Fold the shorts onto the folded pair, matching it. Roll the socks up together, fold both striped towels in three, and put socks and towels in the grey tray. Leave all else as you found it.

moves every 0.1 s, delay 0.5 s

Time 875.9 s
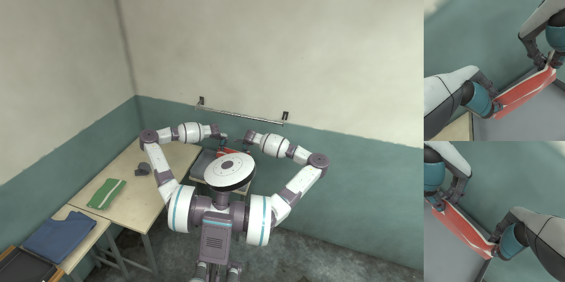C536 R565784599500600500515500599006t512540654i531562654m507571655e652729501 L522784613500600500459500409002t530457654i533431656m506438652e403718545

R506516508500501500500 L504517510e509506506
R506516507500501500500e500505501 L505517509500501500500
R505516506501501500500e499506502 L505516509500502500500
R504517505501501500500e500507501 L504517508
R504518505500502500500 L504518508500502500500i496527488
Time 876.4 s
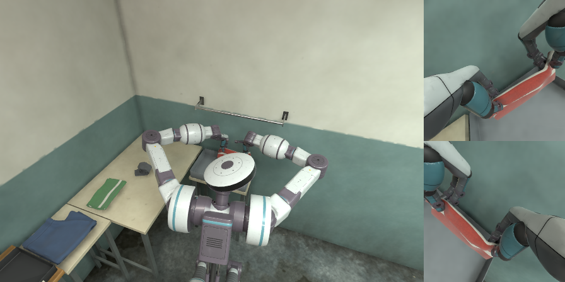C536 R568791604500600500516500599006t512540654i531562654m507571655e652733503 L524791617500600500457500410002t530457654i533431656m506438652e407722548

R505517505 L505517508501502500500
R505517504500501500500 L505518507501502500500
R504518503500502500500 L504518506t498462483
R503518502 L503518505500501500500m501508496
R501519498501501499500e500505500 L500519500501501500500e500508503
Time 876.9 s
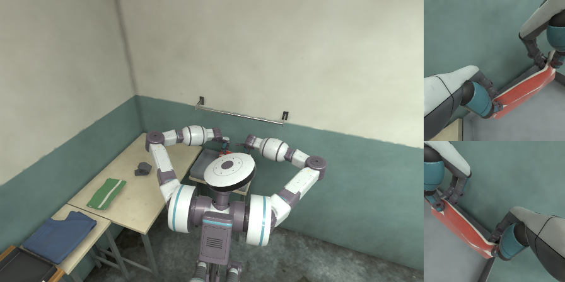C536 R570800607500600500519500598006t512540653i531562654m507571655e652737504 L527800622500600499455499411001t530457654i532431656m506438652e411726551

R499518494502500499500 L497519496502501500500e495507499
R497516491502500499500 L495517492503500499500e493507498
R497517489502500499500 L495517489502500499500
R496515489503500499500 L495515489502500499500
R496516487502500499500 L494517488502500499500
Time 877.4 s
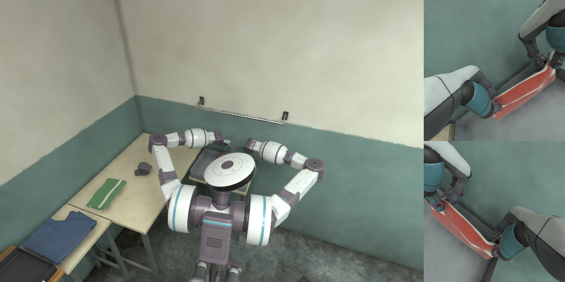C536 R572810608500600500522500598006t512540653i531562654m507571655e652742504 L530810624500600500452500412001t528457654i529431656m506438652e413731553

R496514487502500499500 L494515487503500499500
R496514486502500498500 L494514486
R496514485502500498500 L494513486502500500500
R495513485502500499500e503505497 L493513486502500500500e490506496
R495513485502499499500e503505497 L493514486502500499500e490507496
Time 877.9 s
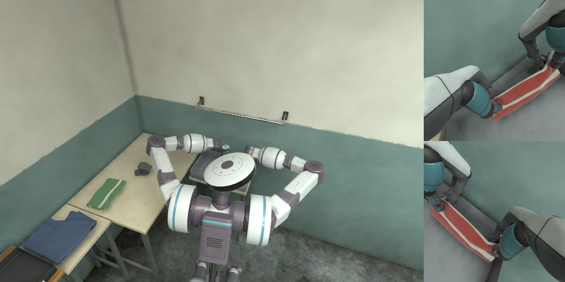C536 R570818603501600505522495597006t512540653i531562654m507571655e653746503 L527818619502600505452505412001t528456654i529431656m507438652e409736552

R495512485502499499500e503507497 L494513486502500499500e490508495
R495513485e503506497 L493513486502500500500i500528487
R495512485501500499500 L493512486
R496511486 L494512486501500500500
R496510488 L495509489
